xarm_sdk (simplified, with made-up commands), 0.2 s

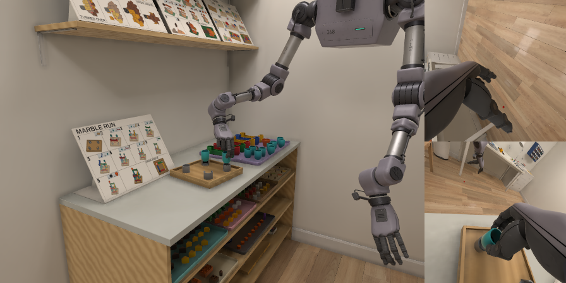R 428 -325 841, 1 0 -100, 35 94 0, 32, tips 15 23 124, 22 69 125, 5 70 125, -12 42 56, -28 40 51. L 323 352 661, -39 37 -84, -91 -28 31, 96, tips 15 12 123, 26 -105 124, 5 -106 125, -16 -106 122, -40 -102 103. Base. Camera 1304 647 1224, -61 -75 -24, -78 63 0
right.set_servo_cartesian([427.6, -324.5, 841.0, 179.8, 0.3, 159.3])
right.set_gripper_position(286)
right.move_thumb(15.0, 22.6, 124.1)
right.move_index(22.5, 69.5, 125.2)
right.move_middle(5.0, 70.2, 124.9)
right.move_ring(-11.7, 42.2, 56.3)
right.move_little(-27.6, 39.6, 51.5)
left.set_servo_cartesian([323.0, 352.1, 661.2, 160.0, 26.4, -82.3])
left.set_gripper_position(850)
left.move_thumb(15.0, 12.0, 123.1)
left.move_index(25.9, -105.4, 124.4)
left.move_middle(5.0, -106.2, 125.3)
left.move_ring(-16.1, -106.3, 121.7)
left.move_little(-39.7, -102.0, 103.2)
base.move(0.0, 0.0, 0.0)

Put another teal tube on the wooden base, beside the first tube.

right.set_servo_cartesian([427.6, -324.5, 831.0, 179.8, 0.4, 159.3])
right.set_gripper_position(153)
right.move_thumb(16.5, 40.8, 119.3)
right.move_index(21.5, 61.4, 123.5)
right.move_middle(5.0, 61.1, 121.9)
right.move_ring(-11.5, 41.6, 56.6)
right.move_little(-27.4, 39.6, 51.4)
base.move(0.2, 0.0, 0.0)
